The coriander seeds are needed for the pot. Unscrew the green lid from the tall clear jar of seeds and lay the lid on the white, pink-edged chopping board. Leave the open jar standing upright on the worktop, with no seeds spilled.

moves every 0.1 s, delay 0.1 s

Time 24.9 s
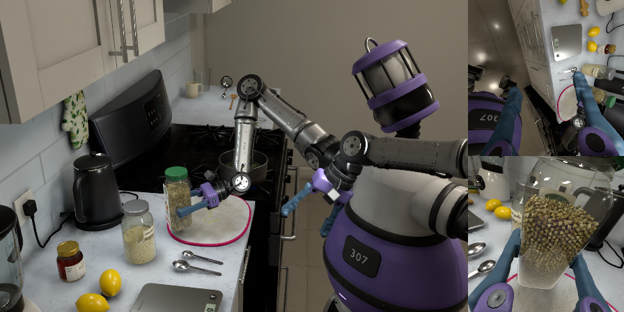C525 R456680552406518471470501596077e521606614 L541641464451587505413450507090e621579402

R470497538501519501500
R469497538500519500500
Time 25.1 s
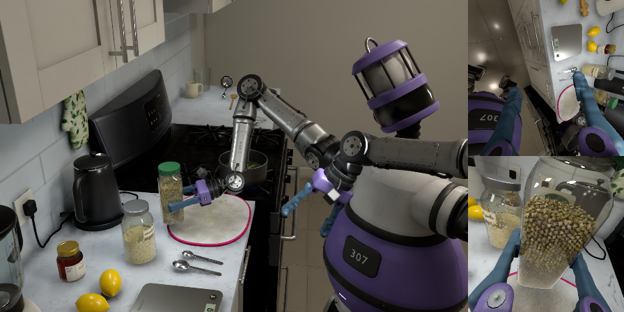C525 R449680561403518485485500599077e521606614 L541642463451587505413450507090e621579402

R470497538500519500500
R470497538500518501500e495507498
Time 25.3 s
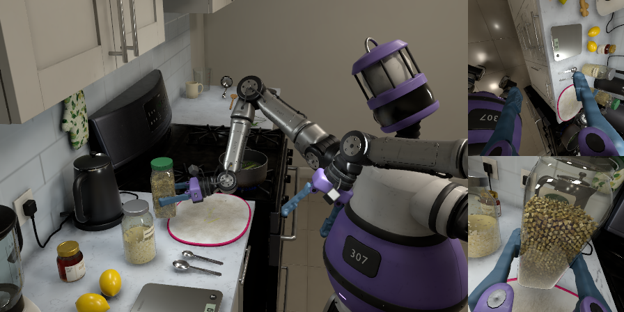C525 R442680569402518499499500600077e521608615 L541641464451587505413450507090e621579402

R471499537501518501500
R472504535501517500500
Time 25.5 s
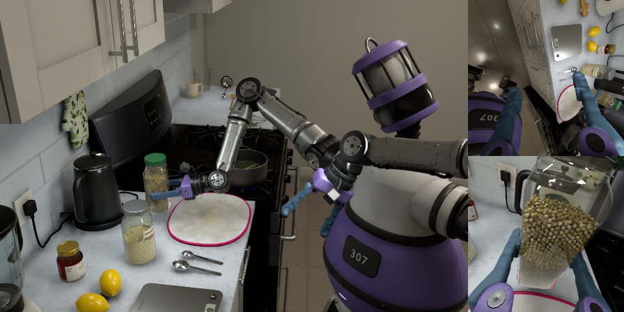C525 R436680578402517512512500599077e520609615 L541641464451587505413450507090e621579402

R475511531500515500500
R482518523500509500500
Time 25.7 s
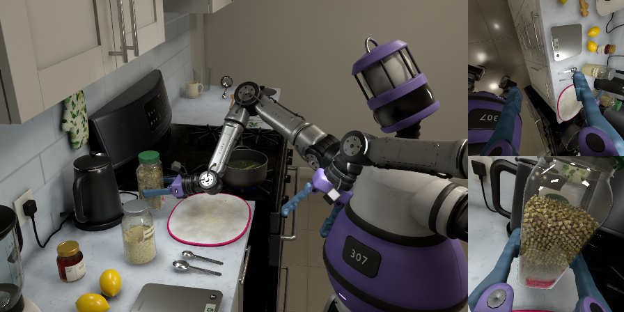C525 R430682585405518524525500597077e519613616 L541641464451587505413450507090e621579402

R490521514
R496516506
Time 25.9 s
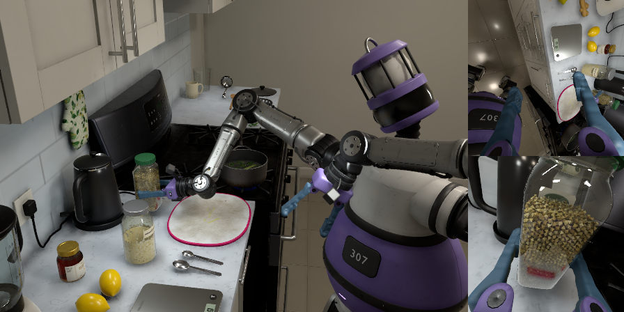C525 R427687590406518529530500595077e518620617 L540641464451587505413450507090e621579402

R499510501e498514501 L501500499
R499506500
